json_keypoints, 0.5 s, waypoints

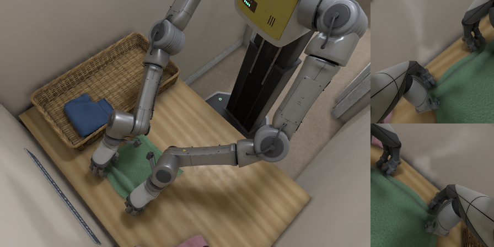R 792 16 20, 2 0 -100, 98 22 2, 38, tips 15 26 133, 25 78 135, 6 83 135, -11 78 131. L 766 197 20, 2 0 -100, -100 -4 -2, 36, tips 14 -25 134, 24 -79 135, 7 -77 135, -11 -74 131. Base. Camera 809 440 1089, -31 -34 -89, -80 60 6
{"right": {"points": [788.9, 16.0, 140.1, 763.6, 9.5, 19.5, 820.1, 22.0, 20.8], "thumb": [14.6, 26.1, 133.4], "index": [24.5, 77.6, 135.1], "middle": [6.3, 82.8, 135.0], "ring": [-11.4, 77.5, 131.0]}, "left": {"points": [762.7, 196.8, 140.2, 737.5, 195.8, 19.5, 793.8, 198.2, 20.9], "thumb": [14.5, -25.3, 133.6], "index": [24.3, -79.1, 135.3], "middle": [6.5, -76.7, 134.7], "ring": [-10.9, -73.9, 130.9]}, "base": [0.0, 0.0, 0.000]}

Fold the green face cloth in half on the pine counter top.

{"right": {"points": [783.7, 13.9, 153.3, 758.7, 7.7, 32.5, 815.3, 20.2, 34.1], "thumb": [13.6, 23.7, 134.3], "index": [24.6, 78.2, 135.3], "middle": [6.3, 78.3, 135.7], "ring": [-11.4, 78.3, 131.0]}, "left": {"points": [757.7, 195.4, 153.7, 731.9, 194.4, 33.0, 789.9, 196.9, 34.5], "thumb": [14.6, -24.0, 133.6], "index": [25.3, -78.1, 135.3], "middle": [6.5, -77.7, 134.7], "ring": [-10.9, -78.9, 130.9]}}
